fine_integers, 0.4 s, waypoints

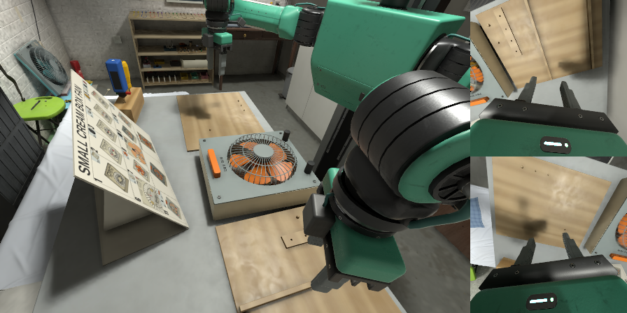R 453 -326 1017, 0 0 -100, -8 100 0, 58. L 699 325 1015, 0 -1 -100, 72 69 -1, 50. Base. Camera 882 344 1302, -48 -57 -66, -81 59 8
45337,-32633,101651,-1212,31389,-43,5783,69881,32454,101499,12339,28877,-104,5006,0,0,0

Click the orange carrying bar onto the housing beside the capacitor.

45354,-32661,101639,-1211,31388,-33,5783,69953,32804,101488,12331,28889,-68,5006,9,-3,-1
